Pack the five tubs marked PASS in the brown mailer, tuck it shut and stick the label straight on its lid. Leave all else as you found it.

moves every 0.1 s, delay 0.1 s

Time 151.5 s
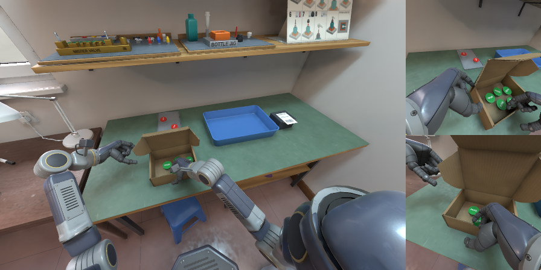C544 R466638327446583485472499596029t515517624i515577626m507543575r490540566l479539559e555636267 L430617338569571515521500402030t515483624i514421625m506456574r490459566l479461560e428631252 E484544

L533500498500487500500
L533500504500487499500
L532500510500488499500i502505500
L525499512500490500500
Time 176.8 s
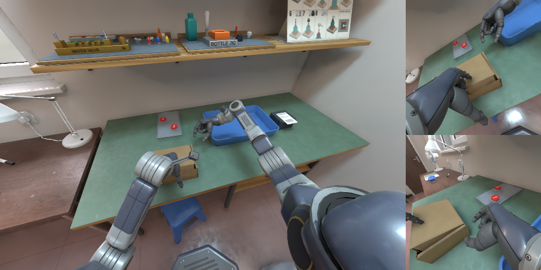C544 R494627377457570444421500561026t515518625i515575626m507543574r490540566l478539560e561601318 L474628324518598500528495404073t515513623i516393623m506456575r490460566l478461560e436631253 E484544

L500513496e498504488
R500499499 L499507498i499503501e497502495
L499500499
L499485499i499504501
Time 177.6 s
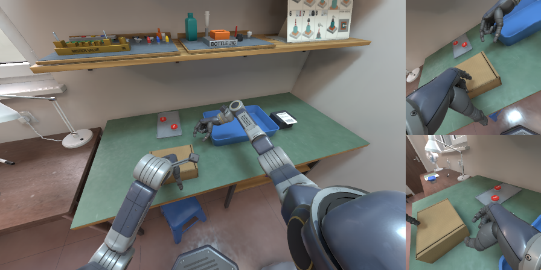C544 R494627377457570444421500561026t515518625i515575626m507543574r490540566l478539560e561600318 L474624323518598500528495404072t515513623i515396624m506456575r490460566l478461560e435629258 E484544

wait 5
L499500499
hold
hold
hold
hold
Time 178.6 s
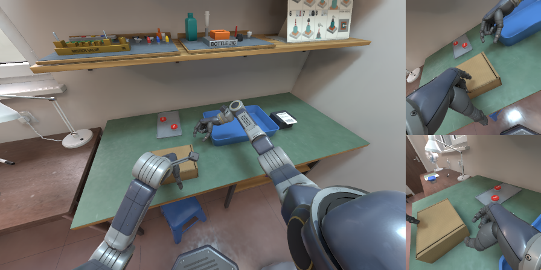C544 R494627377457570444421500561026t515518625i515575626m507543574r490540566l478539560e561600318 L474624323518598500528495404073t515513623i515394624m506456575r490460566l478461560e435629258 E484544

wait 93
L499506499
L499513499
L500515499
L500514499
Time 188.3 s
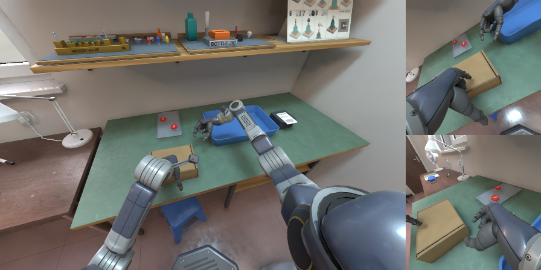C544 R494627377457570444421500561026t515518625i515575626m507543574r490540566l478539560e561600318 L474628323518598500528494404073t515513623i515394624m506456575r490460566l478461560e436631254 E484544

L499514499
L500512499
L500507499
hold
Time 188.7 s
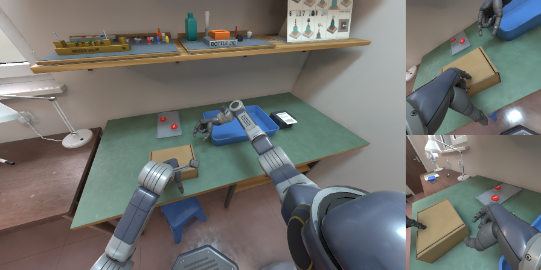C544 R494627377457570444421500561026t515518625i515575626m507543574r490540566l478539560e561600318 L473633323518598500528495404073t515513623i515394623m506456575r490460566l478461560e436633250 E484544

hold
hold
Li501501500
hold
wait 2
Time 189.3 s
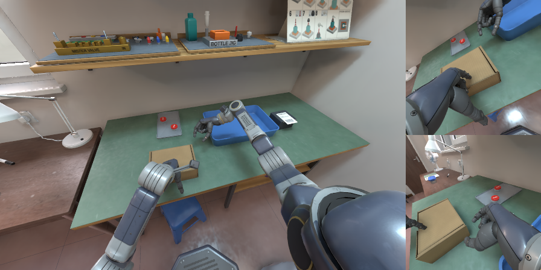C544 R494627377457570444421500561026t515518625i515575626m507543574r490540566l478539560e561600318 L473634323518598500528495404073t515513623i515394623m506456575r490460566l478461560e436633249 E484544

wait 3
Li500503501
Li500505501
Li500506502
Li500507502
Li500508502
Li500509502
Li501509502
Li501509502
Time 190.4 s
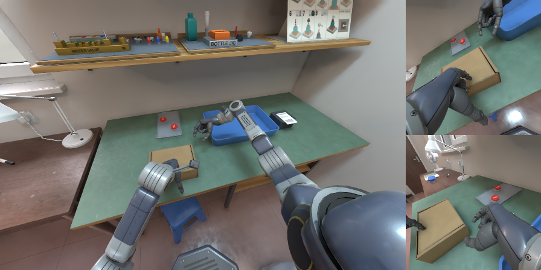C544 R494627377457570444421500561026t515518625i515575626m507543574r490540566l478539560e561600318 L473633323518598500528495404069t515512623i516401625m506456575r490460566l478461560e436633250 E484544

L500501498i501509502
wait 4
Li499505501
hold
hold
L500503498
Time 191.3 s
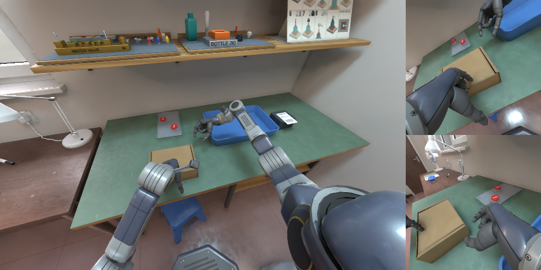C544 R494627377457570444421500561026t515518625i515575626m507543574r490540566l478539560e561600318 L473633323518598501528496404068t515513623i516404626m506456575r490460566l478461560e436633249 E484544

L500504498
hold
hold
hold
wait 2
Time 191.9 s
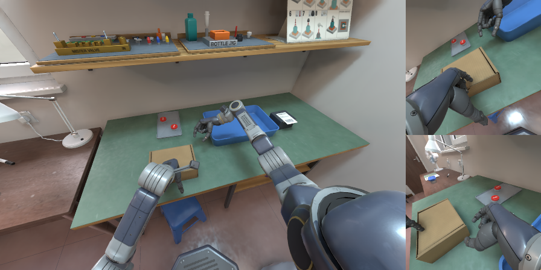C544 R494627377457570444421500561026t515518625i515575626m507543574r490540566l478539560e561600319 L473633323518598502528496404068t515513623i515404626m506456575r490460566l478461560e436633249 E484544

hold
hold
Li500504501
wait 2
L499486498
L499470498
L500474500i500493498
L500488499i500488497
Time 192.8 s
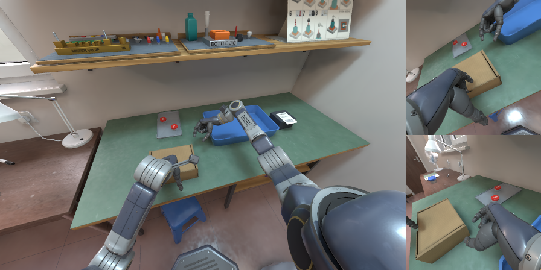C544 R494627377457570444421500561026t515518625i515575626m507543574r490540566l478539560e561600318 L474625323518598500528495404067t515513623i515406627m506456575r490460566l478461560e436630257 E484544

Li500488497
hold
hold
hold
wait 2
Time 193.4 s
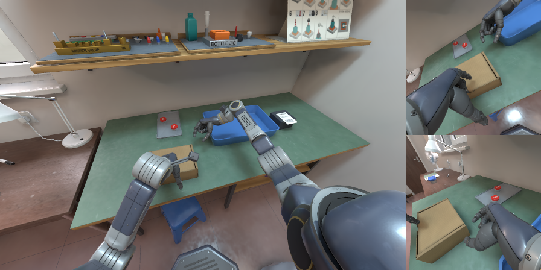C544 R494627377457570444421500561026t515518625i515575626m507543574r490540566l478539560e561600318 L473624323518598500528495404072t515513623i515395624m506456575r490460566l478461560e436629258 E484544

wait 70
Ri500501500
Rt500494501i501508501m499501510
Rt500483501i504518501m498510530
Rt500475499i507526499m497538547
Rt500476498i506519499m499558540
Rt500484497i505514497m501547521
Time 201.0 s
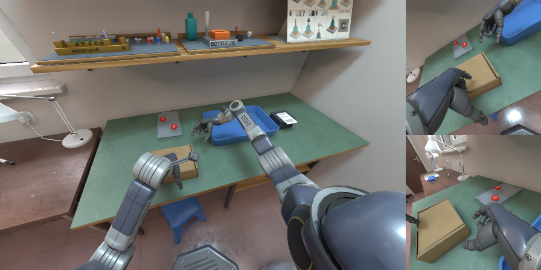C544 R494627377457570444421500561065t515499625i520597626m504562615r490540566l478539560e561600318 L473624323518598500528495404072t515513623i515395624m506456575r490460566l478461560e436629258 E484544

Rm503528503
Ri502503499m502513499
Rm501508500
hold
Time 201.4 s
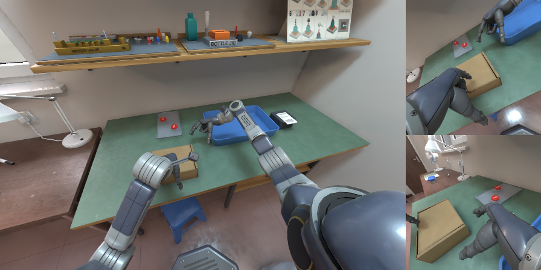C544 R494627377457570444421500561096t515488623i523603625m506604625r490540566l478539560e561600318 L473624323518598500528495404072t515513623i515395624m506456575r490460566l478461560e436629258 E484544

hold
hold
R524492501506505499500t500513502i500493501m500492500e522505490 L481490493504498495500t500488502i500513502
R548484503512510498500t500517502i500488501m500488500e539511479 L462482488509497490500t500484502i500517502
R557481503514512498500i500490500m500488500e538512475 L456478485510496489500t500485501i500516501
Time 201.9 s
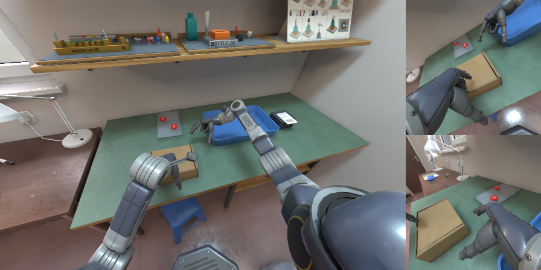C544 R501625378455574450424497565092t515494624i524599626m506603625r490540566l478539560e571603313 L468621321523597504530497405064t515507624i515401625m506456575r490460566l478461560e434632251 E484544

R556482503514512498500t500511500m500488500e532509476 L457479484510496489500t500490500i500511500
R556484504514511498500t500510500i500495499m500488500 L457480486510496489500t500491500i500511500
R555484505514511498500t500511500i500490500m500488500 L456480487510496489500t500488500i500512500
R554483505513512498500t500511500i500489500m500488500 L456481487509497489500t500489500i500504500
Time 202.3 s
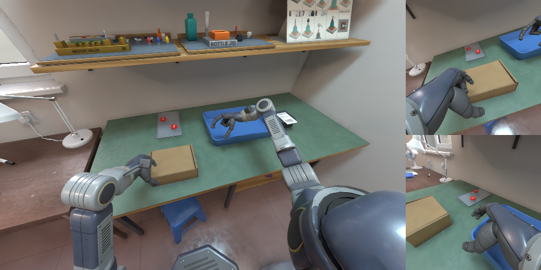C544 R526618382450584477437483576064t515509625i523590626m506587625r490540566l478539560e583607303 L449612316539590521536506407040t515492625i515418626m506456575r490460566l478461560e434635240 E484544

R554483504513512497500t500509500i500490500m500488500 L457481486509497490500t500492500i500505500
R555483504513511497500t500508500i500489500m500488500e517502481 L457480486510496490500t500500499i500505499m500500499r500500499
R554484504513511498500t500508500i500488500m500495500e516501481 L457480486510496489500t500501500i500503500r499500500
R554484504514512498500t500503500i500494500m500495500 L458481486509497489500t500498500i500503500
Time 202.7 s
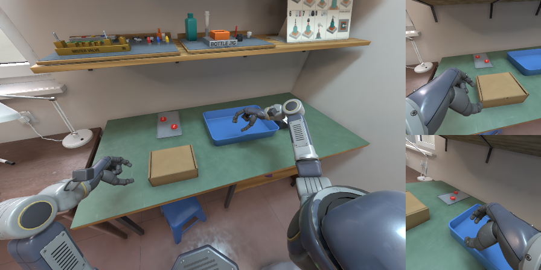C544 R551611385452587503450469581039t515520625i524576626m506573625r490540566l478539560e590609294 L430603311551578536543514411028t515484624i515426625m506456574r490460566l478461560e433635237 E484544

R554484504514512498500i500497500m500499500 L461483487509497490500t500491499i500507499m500500498r500500498l501500498
R554484504513511498500t501507498i500496499m500494499r500500499l500500499 L476489492506498493500t500498500i500501500m500500501r501500500l501500500
R553484504513511497500t500502500i500497500m500498500r499500500 L492496497i500497500m500500501
R554485505514512497500t501508498i500495499m500496499r500500499e507500490 Lt500503500r500500501
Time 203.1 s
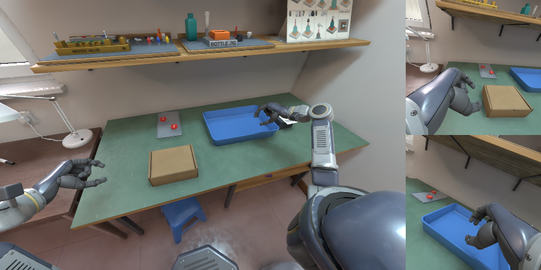C544 R573605388456586527462455581031t515524625i524570626m506570625r490540566l478539560e593610289 L418596307558567546548518414021t515479624i515430625m506457573r490460565l479461559e430635238 E484544

R554486505514512498500t500498500i501500500m500501500r500500501l501500500e506499491 L501500499t500501500
R553487504514512498500i500501500e504499494
R551490505514512498500
R550494506513512498500
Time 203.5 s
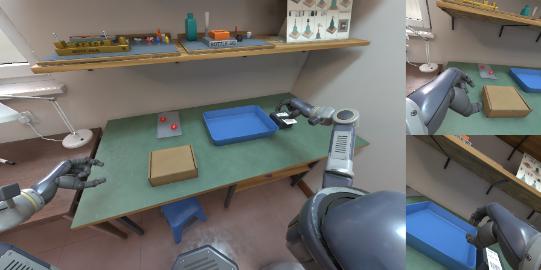C544 R600598392468577555476438574027t515526624i524568625m506568625r490540566l479539559e595610285 L417596307558567546548518414027t515482624i515425625m506457574r490460566l479461560e430635238 E484544

R548497506513512497500
R547499506513511497500
R542500506512510498500
R526499504508507499500
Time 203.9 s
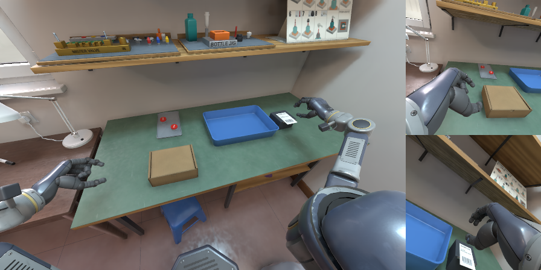C544 R622597397481565573486424564028t515525624i524568625m506569625r490540567l479539559e594610287 L418597307558567546548517414027t515482624i515425625m506457574r490460566l479461560e430635238 E484544

R510499501503503499500
R501498499501501499500
hold
hold
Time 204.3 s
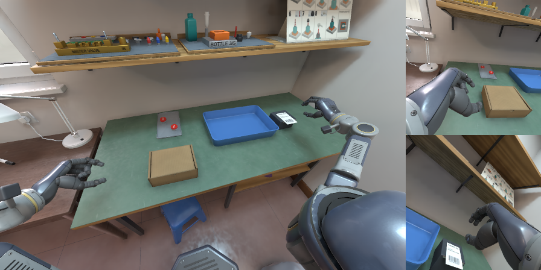C544 R627597398485562577488421560028t515525624i524568625m506569625r490540567l479539559e594610287 L417597307558567546548517414027t515482624i515425625m506457574r490460566l479461560e430635238 E484544

hold
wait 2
R498499499
hold
hold
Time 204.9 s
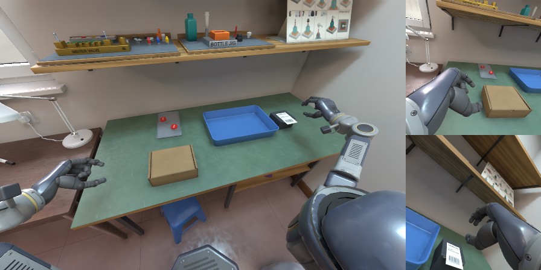C544 R627597398485562577488421561028t515525624i524568625m506569625r490540567l479539559e594610287 L417597307558567546548517414027t515482624i515425625m506457574r490460566l479461560e430635238 E484544

hold
B504499497
B515496489
B528491479
B537488473
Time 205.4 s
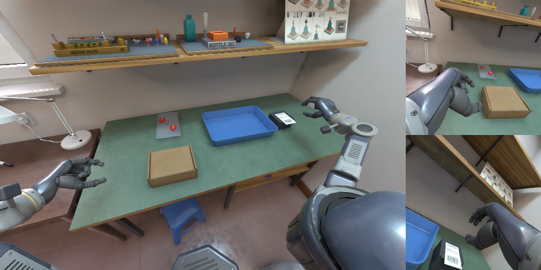C543 R627596399485561578488421560028t515525624i524568625m506569625r490540567l479539559e595610291 L417596308558567547548518414027t515482624i515425625m506457574r490460566l479461560e430635243 E484544

B536489475
B526492482
B511497492
hold
